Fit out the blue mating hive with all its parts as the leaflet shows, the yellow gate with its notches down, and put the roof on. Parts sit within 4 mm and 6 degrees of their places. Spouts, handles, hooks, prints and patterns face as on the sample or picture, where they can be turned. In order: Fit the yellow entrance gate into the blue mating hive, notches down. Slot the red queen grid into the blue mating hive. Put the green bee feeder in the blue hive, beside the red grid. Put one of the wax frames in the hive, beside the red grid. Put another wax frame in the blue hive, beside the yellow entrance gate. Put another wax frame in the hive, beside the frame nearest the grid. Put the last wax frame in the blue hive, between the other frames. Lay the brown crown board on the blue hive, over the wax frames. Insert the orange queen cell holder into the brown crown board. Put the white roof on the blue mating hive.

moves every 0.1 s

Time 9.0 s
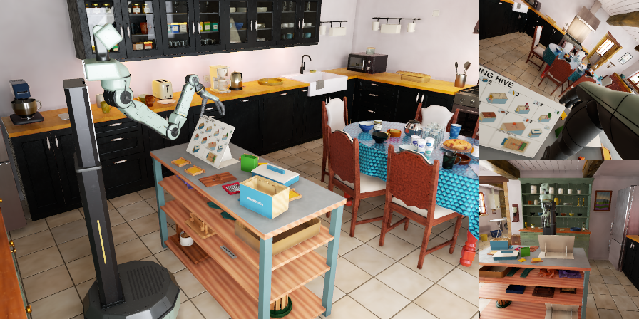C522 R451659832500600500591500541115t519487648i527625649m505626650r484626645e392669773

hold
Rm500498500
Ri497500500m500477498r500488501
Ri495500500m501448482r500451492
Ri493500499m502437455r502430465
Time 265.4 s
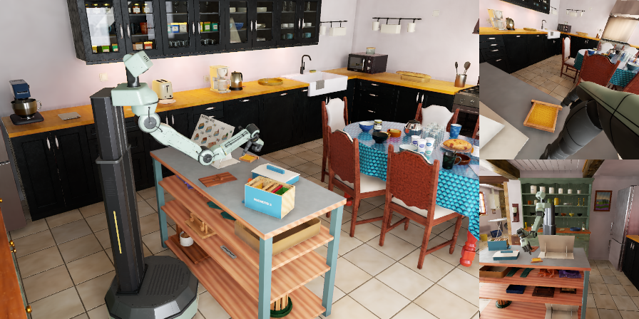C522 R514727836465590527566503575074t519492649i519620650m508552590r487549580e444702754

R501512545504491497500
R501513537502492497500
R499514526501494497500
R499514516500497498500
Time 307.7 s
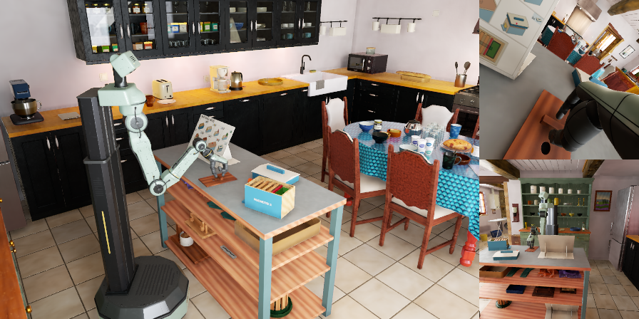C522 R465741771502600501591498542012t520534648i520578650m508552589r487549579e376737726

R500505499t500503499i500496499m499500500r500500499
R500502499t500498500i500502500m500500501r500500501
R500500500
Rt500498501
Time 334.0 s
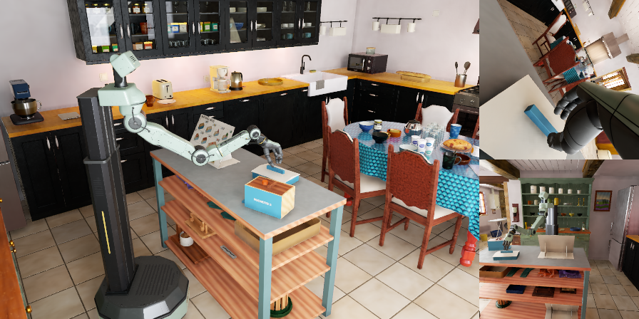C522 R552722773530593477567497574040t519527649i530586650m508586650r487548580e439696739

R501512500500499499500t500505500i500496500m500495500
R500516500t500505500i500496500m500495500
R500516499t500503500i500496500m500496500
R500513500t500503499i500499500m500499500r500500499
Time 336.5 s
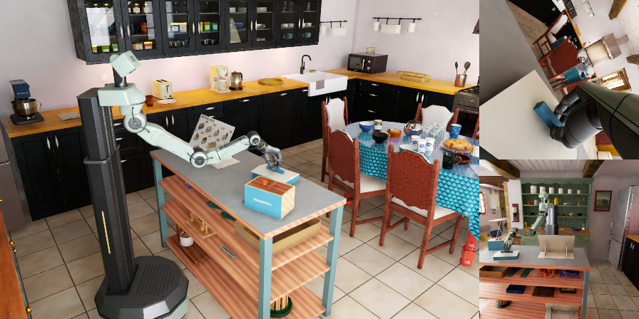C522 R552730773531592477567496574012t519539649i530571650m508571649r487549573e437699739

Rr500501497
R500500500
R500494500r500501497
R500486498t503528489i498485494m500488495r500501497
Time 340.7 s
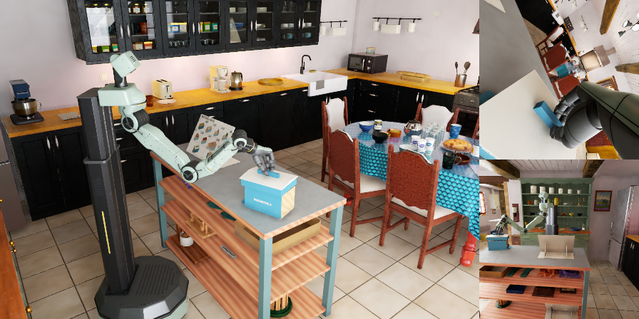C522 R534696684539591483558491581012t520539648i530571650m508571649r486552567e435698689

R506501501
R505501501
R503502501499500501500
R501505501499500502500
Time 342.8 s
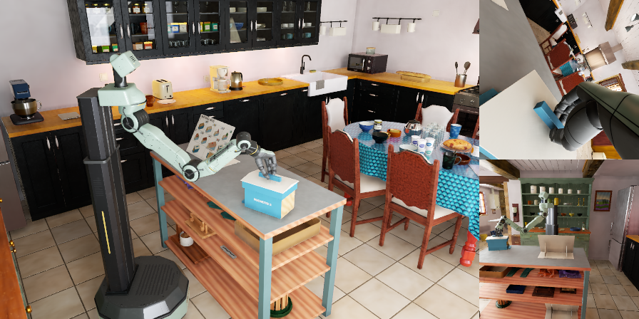C522 R536701684534592481558495581022t519535648i531575650m509576649r486552568e436697691

Rt500490500i500516499m500511500r500499506
Rt500494500i500510499m500507500r500499506
Ri500502500r501499506
Rr501498505
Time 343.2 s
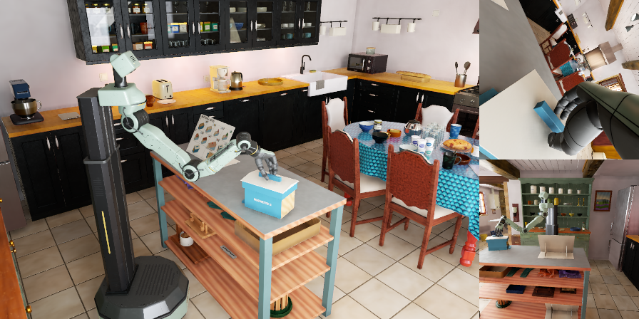C522 R536701684534592481558495581039t519527648i531586649m509585649r486550576e436697691

R500488500r500498504
R500468500
R500456500
R500456500r500500501
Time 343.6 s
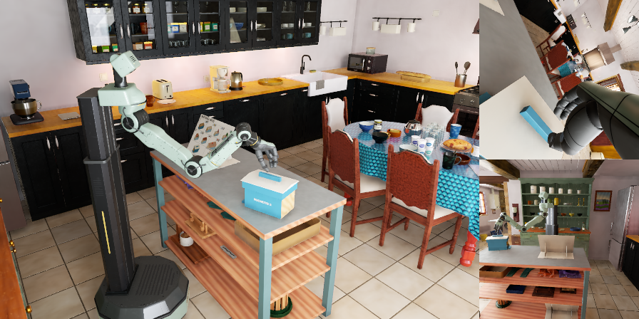C522 R536687684534592481558495581039t519527648i531585650m509585649r486548579e440691689

R500468500
R500486500
R500498500
hold
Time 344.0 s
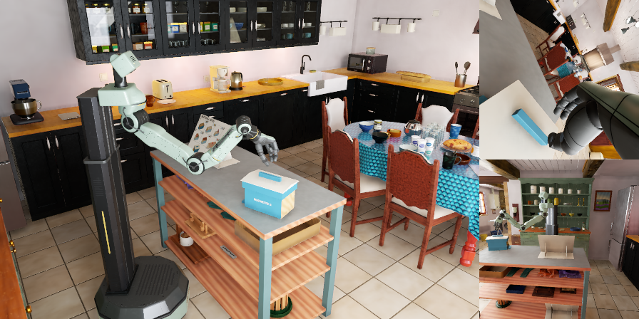C522 R536681684534592481558495581039t519527648i531585650m509585649r486548580e443686688

hold
hold
hold
hold
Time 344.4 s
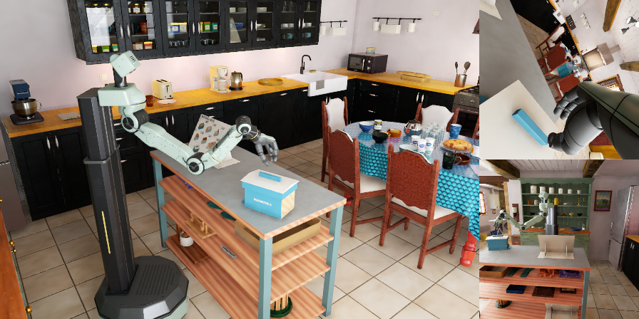C522 R536681684534592481558495581039t519527648i531585650m509585649r486548580e443686688

hold
hold
hold
hold
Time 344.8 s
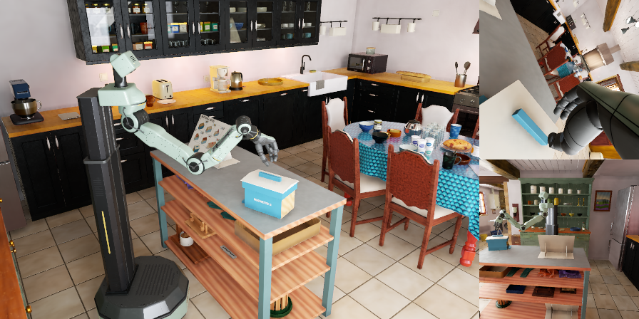C522 R536681684534592481558495581039t519527648i531585650m509585649r486548580e443686688

done
